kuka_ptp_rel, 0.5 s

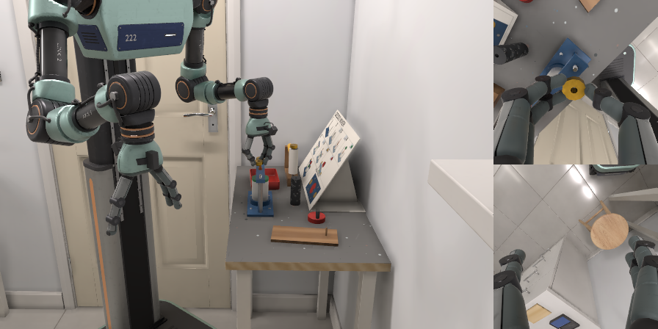R joints 18 20 96 21 -114 -88, 491 -347 294, 0 0 -100, 0 100 0, 126, tips 0 -75 146, 12 74 147, -12 74 147. L joints -22 8 123 7 -101 80, 294 262 192, 0 0 -100, -25 -97 0, 20, tips 0 19 144, 12 -19 146, -12 -18 145. Torso joints 932. Base. Camera 1135 -818 672, -60 73 -34, 77 64 0

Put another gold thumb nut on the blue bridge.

R: PTP_REL {A1 -0.14, A2 0.07, A3 0.27, A4 0.10, A5 -0.06, A6 0.11}
L: PTP_REL {A1 1.25, A2 -1.15, A3 -3.14, A4 -1.07, A5 1.84, A6 -0.97}
L: GRIP(5.9)
